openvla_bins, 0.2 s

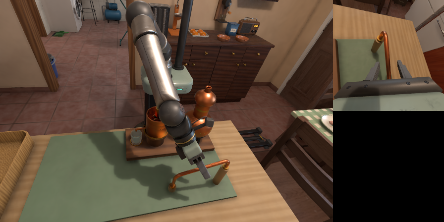R 123 193 547, 48 83 27, 8 27 -96, 50. Camera 1429, 11 -74 -66

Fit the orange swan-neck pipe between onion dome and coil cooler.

128 128 128 128 128 128 23
